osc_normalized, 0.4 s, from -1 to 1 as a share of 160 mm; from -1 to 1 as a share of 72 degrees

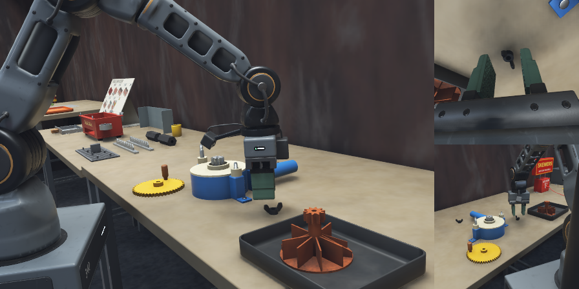R 506 -18 49, 0 0 -100, 28 96 0, 36. Base. Camera 353 -709 279, 10 98 -20, 99 -12 -8

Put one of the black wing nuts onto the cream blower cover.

[0.044, -0.009, -0.060, 0.000, 0.000, 0.000, 0.22, 0.000, 0.000, 0.000]
